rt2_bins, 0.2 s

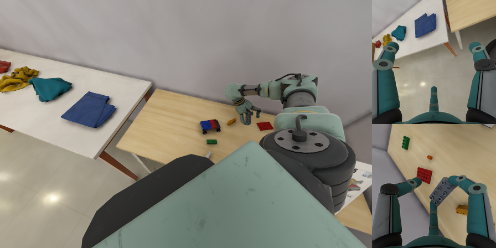R 284 -639 129, -50 -46 -74, 54 50 -68, 64, tips 0 -37 146, 36 20 147, -36 20 147. L 346 463 496, 66 -35 -66, -56 -82 -12, 142, tips 0 82 147, 71 -41 147, -71 -41 147. Base. Head -32 55. Camera 84 -39 757, 49 -30 -82, -53 -85 0

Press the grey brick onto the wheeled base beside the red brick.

0 152 155 126 127 129 152 167 128 128 128 127 128 128 129 128 128 128 128 128 128 128 128 0 128 128 128 128 128 128 128 128 128 128 128 128 128 128
